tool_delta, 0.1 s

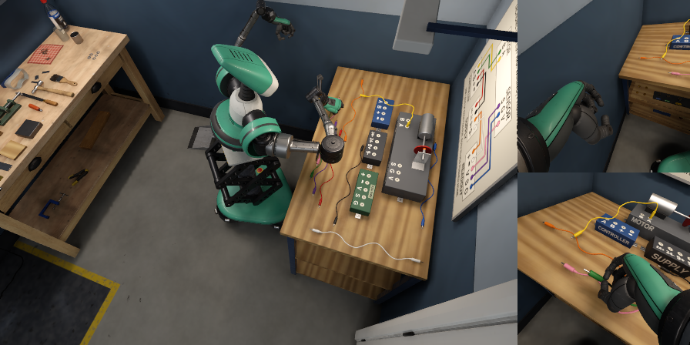R 249 1295 1114, 4 93 36, 98 3 -19, 0, tips 18 44 105, 19 61 107, 7 45 63, -10 43 56, -22 42 51. L 26 1130 1485, 12 94 -32, -91 -3 -41, 9, tips 17 -30 106, 18 -64 108, 6 -43 74, -10 -40 66, -22 -39 60. Base. Camera 1347, -10 86 50, 99 11 0

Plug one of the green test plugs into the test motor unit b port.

R498520491502488493500t501509495i501491496m500500500r500500500l500500500 L500500500500500500501t500500500i500500500m500500501r500500500l501500500 B500500500
